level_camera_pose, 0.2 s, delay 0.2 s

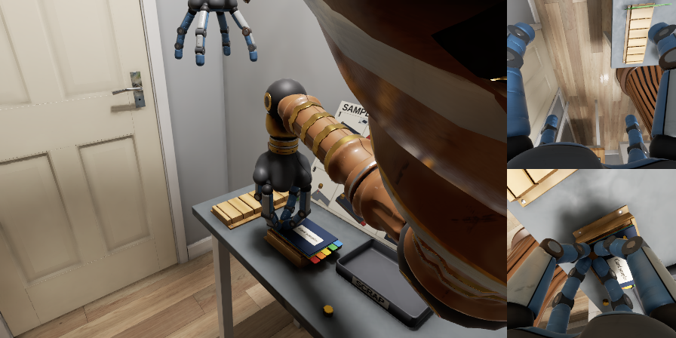R 61 433 598, 0 100 -1, 80 0 -60, 12, tips 0 -16 178, 20 -1 177, 0 16 176, -13 0 178. L -108 104 926, 0 100 0, 97 0 -23, 195, tips 0 110 179, 110 0 179, 0 -110 179, -110 0 179. Base. Camera 496, 0 45 89, 100 0 0
R515608399500600499580500440012t500500500i500500500m500500500r500500500 L473526481500600500597500477195t500500500i500500500m500500500r500500500 B500500500

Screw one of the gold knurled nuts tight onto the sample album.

R516607400500600499582499443010m500500499r501499499
